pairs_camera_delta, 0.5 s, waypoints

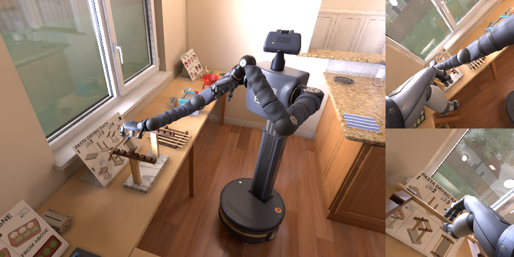R -398 45 1365, -46 60 65, -83 -55 -7, 8, tips 15 32 124, 24 55 125, 6 55 125, -10 43 56, -22 42 51. L 154 -159 1175, -1 83 56, 88 27 -39, 45, tips 15 -17 124, 24 -77 125, 6 -77 125, -10 -40 66, -21 -39 59. Base. Camera 1059, 0 -83 -56

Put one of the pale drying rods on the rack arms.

R: position x=+0 y=-1 z=+0 grip=+11 thumb thumb_x=+0 thumb_y=-5 thumb_z=+0 index index_x=+0 index_y=+7 index_z=+0 middle middle_x=+0 middle_y=+7 middle_z=+0 ring ring_x=+0 ring_y=+0 ring_z=+0 little little_x=+1 little_y=-1 little_z=+1 | L: position x=+0 y=+0 z=+0 grip=+1 thumb thumb_x=+0 thumb_y=+1 thumb_z=+0 index index_x=+0 index_y=-1 index_z=+1 middle middle_x=+0 middle_y=+0 middle_z=+0 ring ring_x=+0 ring_y=+0 ring_z=+0 little little_x=+0 little_y=+0 little_z=+0
